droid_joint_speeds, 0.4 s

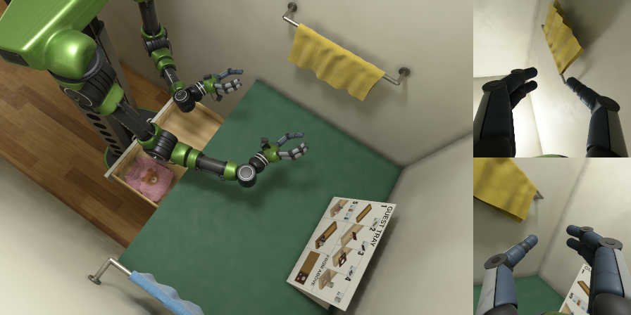R joints 7 22 79 90 -68 -33, 762 -132 1111, 77 41 49, 17 -87 47, 45, tips 0 -31 145, 12 30 146, -12 30 147. L joints -51 -7 112 -104 -98 18, 479 71 1100, 85 18 50, -3 96 -29, 45, tips 0 32 145, 12 -31 147, -12 -31 146. Torso joints 598. Base. Camera 545 -640 2170, 0 34 -94, 97 23 9

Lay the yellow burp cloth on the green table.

[0.00, -0.01, 0.01, 0.00, 0.00, 0.00, 0.65, 0.000, 0.000, 0.000, 0.000, 0.000, 0.000, 0.000, 0.000, 0.000, -0.01, 0.00, 0.00, -0.01, -0.01, 0.00, 0.64, 0.000, 0.000, 0.000, 0.000, 0.000, 0.000, 0.000, 0.000, 0.000, 0.000, 0.120, 0.059, 0.185]
